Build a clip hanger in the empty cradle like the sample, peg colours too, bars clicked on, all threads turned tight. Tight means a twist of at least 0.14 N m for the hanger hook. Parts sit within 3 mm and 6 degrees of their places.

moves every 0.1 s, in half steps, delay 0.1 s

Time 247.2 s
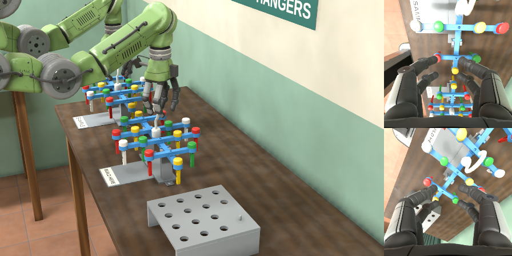C525 R478634574500600501543500590039t518472647i518528646m482528647r482473646e418595532 L433639669500600500593500538040t518528647i518472647m482472647r482528647e375598622

R516504436501412498500
R519504433499410498500
R517506432498410499500
R517504432498410499500
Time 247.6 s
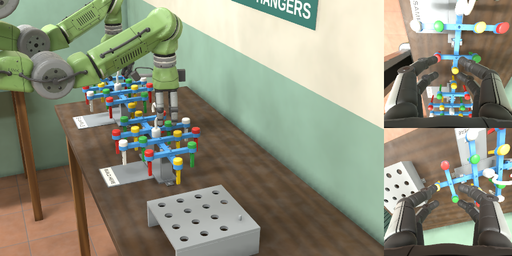C525 R482635560500600501481499598039t518472647i518528646m482528647r482472646e416593527 L433639669500600500593500538040t518528647i518472647m482472647r482528647e375598622

R517506434500410500500e499498481
R517506432500410500500e503504484
R517506432500410500500e504504485
R517504432499410498500e504500485
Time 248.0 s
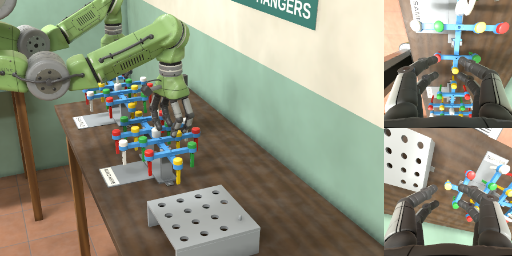C525 R486636547500600501426499568039t518472647i518528646m482528647r482472646e415592523 L433639669500600500593500538040t518528647i518472647m482472647r482528647e375598622

R517506434499410498500e506502485
R517506434498410499500e508498486
R517504434498410499500e510500486
R515504440500418500500e510498486
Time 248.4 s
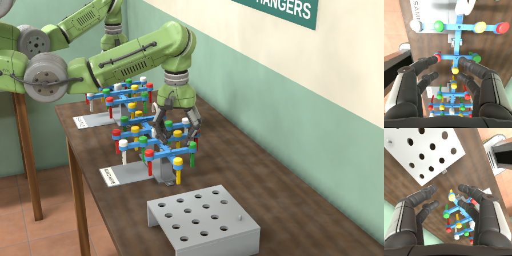C525 R490638533500600500401500511039t518472647i518528646m482528647r482472646e416592520 L433639669500600500593500538040t518528647i518472647m482472647r482528647e375598622

R513504448500430500500e510500488
R511502462501448498500e509502492
R505500474499464498500e506504495
R501498488498482499500e502500499
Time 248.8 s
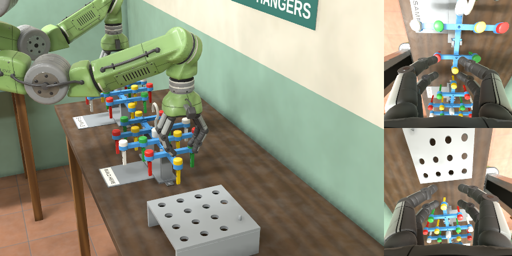C525 R493639524500600501406500467039t518472647i518528646m482528647r482472646e418592517 L433639669500600500593500538040t518528647i518472647m482472647r482528647e375598622

Re502498499
R498500499500500500500
R498500499
hold
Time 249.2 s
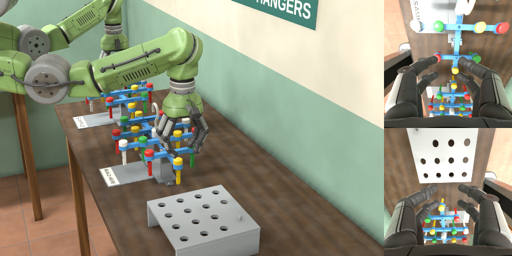C525 R493639523500600500407500462039t518472647i518528646m482528647r482472646e418592517 L433639669500600500593500538040t518528647i518472647m482472647r482528647e375598622

hold
hold
hold
hold
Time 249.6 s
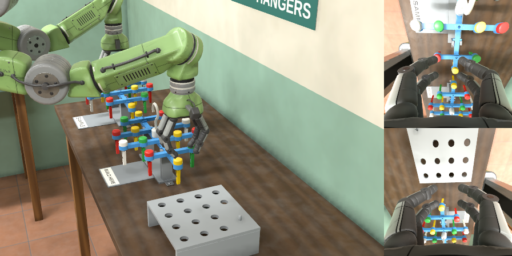C525 R493639523500600500407500462039t518472647i518528646m482528647r482472646e418592517 L433639669500600500593500538040t518528647i518472647m482472647r482528647e375598622

hold
hold
hold
hold
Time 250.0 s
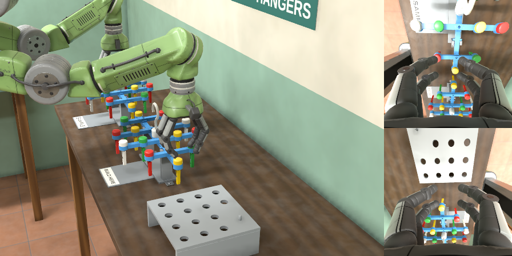C525 R493639523500600500407500462039t518472647i518528646m482528647r482472646e418592517 L433639669500600500593500538040t518528647i518472647m482472647r482528647e375598622

done
